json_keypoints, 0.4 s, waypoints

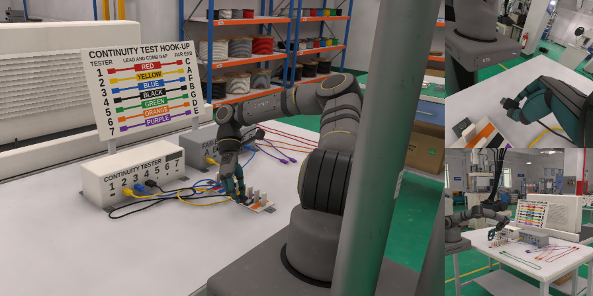R 351 -108 48, -42 -10 -90, -24 97 0, 8, tips 13 24 104, 13 52 105, 5 37 54. Base. Camera -200 564 525, 63 -68 -37, -73 -68 3
{"arm": {"points": [401.4, -96.2, 156.4, 354.5, -121.9, 48.1, 347.8, -94.8, 48.2], "thumb": [13.3, 23.9, 104.2], "index": [13.3, 51.8, 105.4], "middle": [5.4, 37.1, 53.6]}, "base": [0.0, 0.0, 0.000]}

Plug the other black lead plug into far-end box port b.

{"arm": {"points": [394.5, -72.2, 179.4, 361.6, -115.5, 72.0, 348.2, -100.7, 71.9], "thumb": [14.2, 33.8, 102.1], "index": [14.4, 42.3, 102.4], "middle": [5.4, 37.0, 53.4]}, "base": [0.1, 0.0, 0.000]}
